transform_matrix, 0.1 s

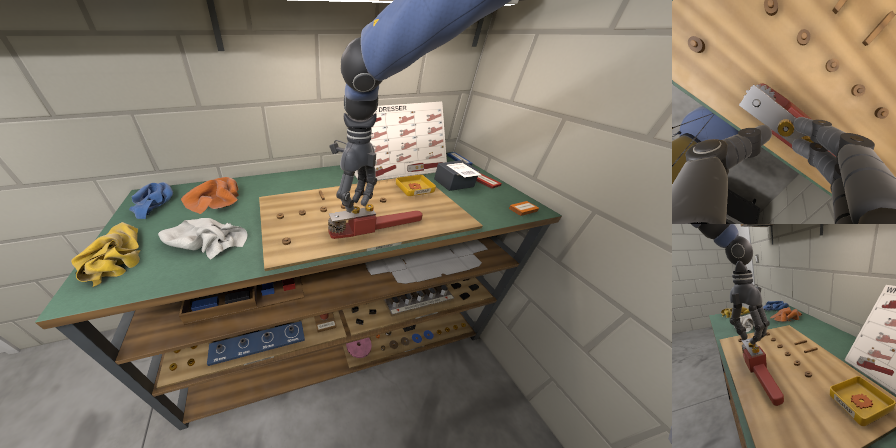R 757 -144 121, 0 0 -100, 70 -71 0, 27, tips 0 -28 177, 15 22 178, -15 22 178. Camera 142 -14 511, 79 -9 -60, -12 -99 0
matrix: 0.712 0.702 0.004 0.757 0.702 -0.712 -0.001 -0.144 0.002 0.003 -1.000 0.121; gripper: 0.027; thumb: 0.000 -0.028 0.177; index: 0.015 0.022 0.178; middle: -0.015 0.022 0.178

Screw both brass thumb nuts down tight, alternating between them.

matrix: 0.536 0.844 0.012 0.757 0.844 -0.536 0.001 -0.145 0.007 0.010 -1.000 0.116; gripper: 0.025; thumb: 0.000 -0.024 0.177; index: 0.015 0.023 0.179; middle: -0.015 0.023 0.178
